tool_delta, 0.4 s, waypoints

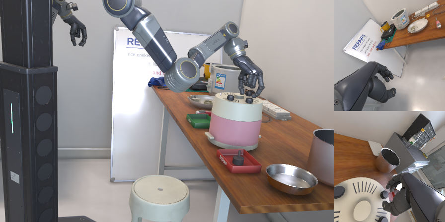R 327 231 1136, 0 100 0, 77 -1 -64, 34, tips 15 23 124, 24 71 125, 6 71 125, -10 40 66, -21 39 58. L -429 147 1577, 0 100 0, -60 0 -80, 23, tips 15 -28 124, 24 -66 126, 7 -66 125, -10 -40 66, -22 -39 60. Base. Camera 460, 2 28 96, 100 -9 0

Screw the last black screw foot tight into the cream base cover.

R484461495501500425501t500500500m500500500r500500500l500500501 L500501500500500500501t500500500i500500500m500500500r500500500l500500500 B500500500
